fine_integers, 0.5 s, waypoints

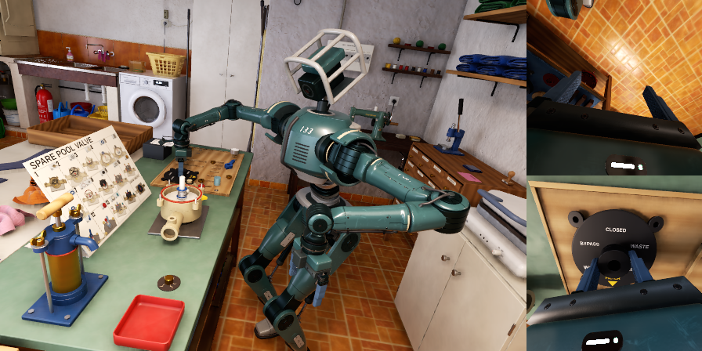R 435 -406 856, 0 0 -100, -22 -97 0, 50. L 281 403 853, 0 0 -100, 0 100 0, 110. Base. Camera 737 931 1437, -44 -81 -38, -90 43 12
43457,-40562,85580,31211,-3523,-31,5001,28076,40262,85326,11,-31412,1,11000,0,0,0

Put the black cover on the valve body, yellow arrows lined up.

43790,-38932,92265,31210,-3526,-5,3928,28046,40256,85353,3,-31416,9,11000,-1,-2,-1
